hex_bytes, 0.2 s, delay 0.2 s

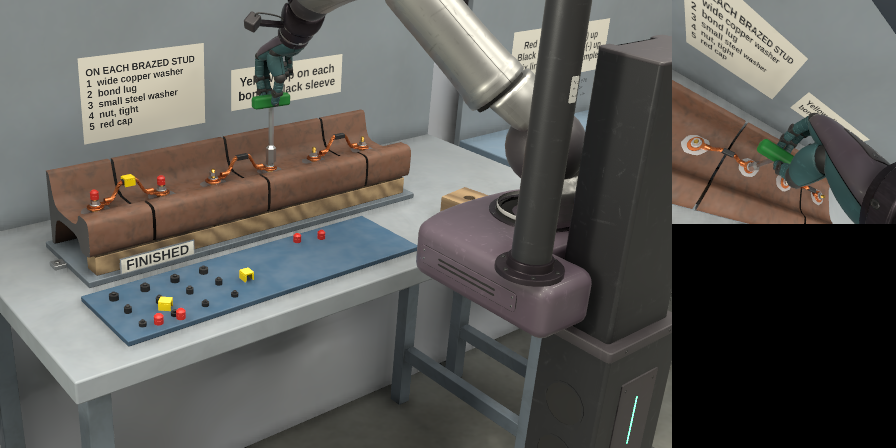R -104 498 1682, 1 100 -1, -54 1 84, 14, tips 14 33 123, 22 62 125, 6 62 125, -10 43 56, -22 42 51. Base. Camera 1539, 2 41 91, 100 -4 0

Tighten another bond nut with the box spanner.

7FE8058017E47FDC53FFB8008197FF7F77F37F6800800800800800800800800800800800800
